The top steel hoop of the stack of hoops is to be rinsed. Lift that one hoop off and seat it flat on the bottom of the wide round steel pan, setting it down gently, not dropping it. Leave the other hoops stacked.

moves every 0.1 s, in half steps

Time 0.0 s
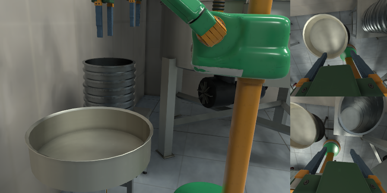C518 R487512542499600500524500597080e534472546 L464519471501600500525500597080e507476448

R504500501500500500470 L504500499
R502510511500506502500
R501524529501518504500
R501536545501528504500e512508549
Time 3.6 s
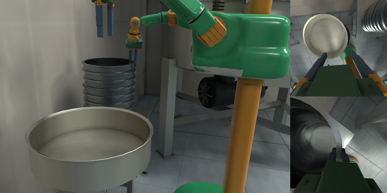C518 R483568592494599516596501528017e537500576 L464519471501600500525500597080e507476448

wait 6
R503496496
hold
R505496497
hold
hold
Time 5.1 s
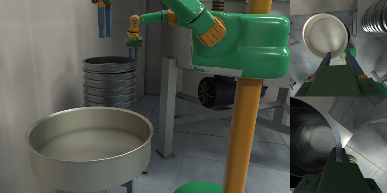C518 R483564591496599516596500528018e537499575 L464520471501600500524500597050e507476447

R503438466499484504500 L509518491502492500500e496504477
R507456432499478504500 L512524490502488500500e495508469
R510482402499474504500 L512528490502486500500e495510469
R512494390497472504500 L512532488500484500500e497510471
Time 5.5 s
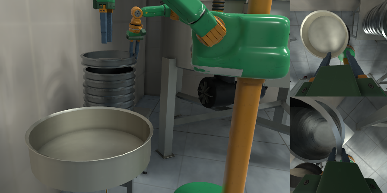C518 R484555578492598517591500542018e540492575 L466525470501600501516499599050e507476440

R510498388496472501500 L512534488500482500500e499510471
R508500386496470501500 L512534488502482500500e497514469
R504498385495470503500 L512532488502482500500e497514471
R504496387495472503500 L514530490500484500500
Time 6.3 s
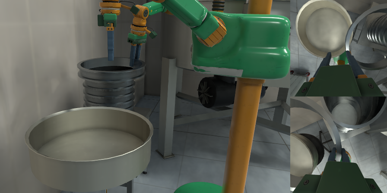C518 R486555532487598513566499575018e529486560 L470538466500600502492498600050e506481428

R505498444495494503500 L507508497500494502500
R505498470
R504498488
L502498502
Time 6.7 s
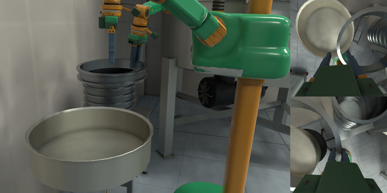C518 R487555524487598512564499577018e527486555 L470539465499600502490498599050e506481427

R502496500495500503500
R500496500495500505500
hold
R502498500495500503500
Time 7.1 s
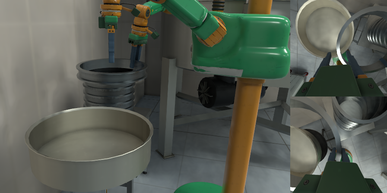C518 R487555524486598511564501577018e528486556 L470539466499600502490498599050e506481427

hold
hold
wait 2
L504500501
L506500501
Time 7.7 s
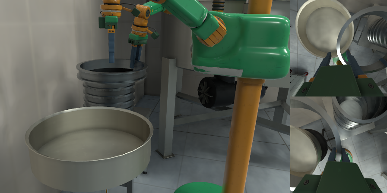C518 R487556524486598510564501577018e528486556 L470539466499600502490498599050e506481427

L506498501
hold
hold
hold
L504520503502500500500
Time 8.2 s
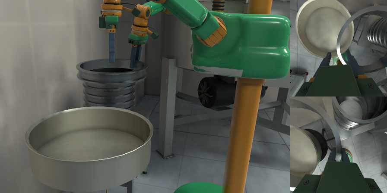C518 R487556524486598510564501577018e528486556 L470539466499600502490498599050e507481427

L504542503
R500496500 L504552503
L504554503502500500500
R502498500 L506552503
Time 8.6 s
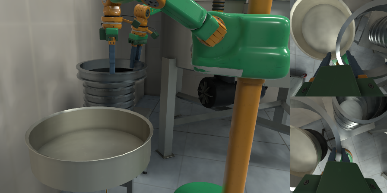C518 R487555524486599510564501577018e528486557 L471550466499600503490497599050e505485426

L504546501502500500500e489528492
L502534500
L502522500
L504510501
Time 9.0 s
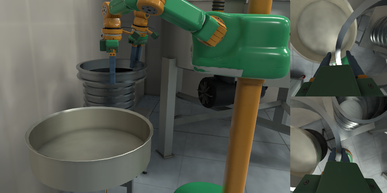C518 R487556524486598510564501577018e528486557 L471558466500600504490496599050e503490424

hold
hold
L502498500502500500460
L502498500502500500460
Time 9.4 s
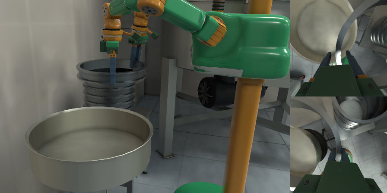C518 R487556524486598510564501577018e528486557 L471558466499600505490495599045e503490424

L502500500500500500460
L502500500498500500477
hold
hold
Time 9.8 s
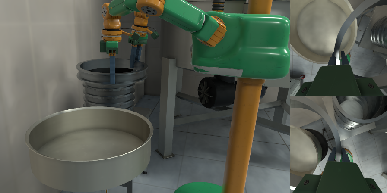C518 R487555524486599509564502577018e528486557 L471559467500600504489496599015e503490425

hold
hold
R502498502498500502508 L502496498
R502500502502500500540
R501500504502500500540
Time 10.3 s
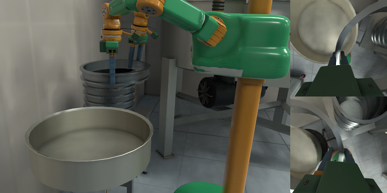C518 R487556524486598510564501577049e528486556 L471559466500600503489497599014e503490425

R504500503500500500526
R504500501
R502498500 L504498503
R502480500 L504510503
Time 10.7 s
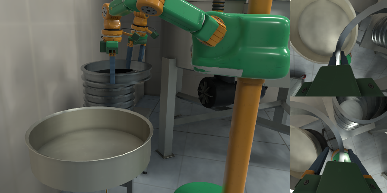C518 R487555524486599510564501577065e528486557 L471559466500600503490497599013e503490425

R504462501 L502526498
R504450501 L503538482504496501500
R504448501 L503540458504492501500e506532462
R504458499 L507532432504482501500e519534444
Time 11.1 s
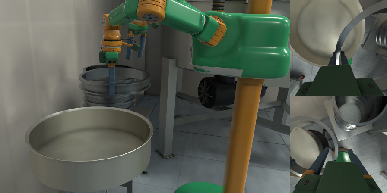C518 R487544524486598510564502577065e530482556 L471568460499600503485497599013e503494421

R502470498 L512522413502472500500e533536432
R502484498 L514516403502468500500
R504494501 L514516403500466498500
R504500503 L513516405500466498500
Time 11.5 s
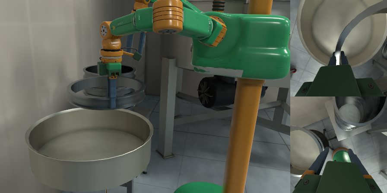C518 R487541524486598510564502577065e531481555 L473573438499600502460498592013e511501407

L511514409500466500500
L510512414500470502500
L506510424500474502500
L499508441500486500500
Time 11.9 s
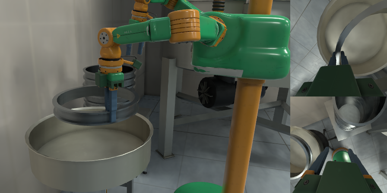C518 R487541524486598510564501577065e531481556 L474576420499600501442498581013e520507399

L495504457
L495498479
L499496496
hold
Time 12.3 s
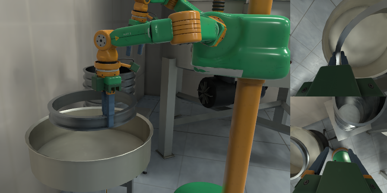C518 R487541524486598510564501577065e531481556 L473577416499600500442500581013e521507399

hold
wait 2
R504500503 L501492504
hold
hold
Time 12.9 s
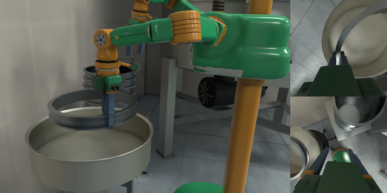C518 R487541524486598510564501577065e531481556 L473576416500600500442500581013e521507399

hold
L500522502
L496550501
L496572501502500502500
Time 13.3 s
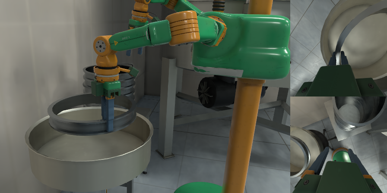C518 R487541524486598510564501577065e531481556 L472582416500600500441500581013e519508400

L498586502
R504500503e498502500 L500586500e482534513
Re498498498 L502576500503500505500e486538512
L504564503
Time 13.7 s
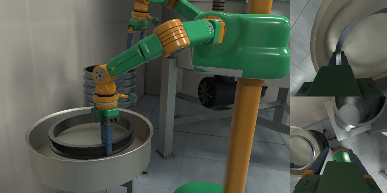C518 R487541524486598510564501577065e531481556 L472602416500600499441501581013e514514404

L502552502
L502540502504502503500
L502528502502502502500
L502516502
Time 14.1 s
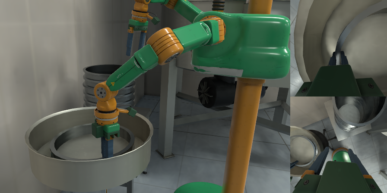C518 R487541524486598510564501577065e531481556 L472612416500600498442501581013e511519407

L502510502
L501508504
L504506503502500502500
hold
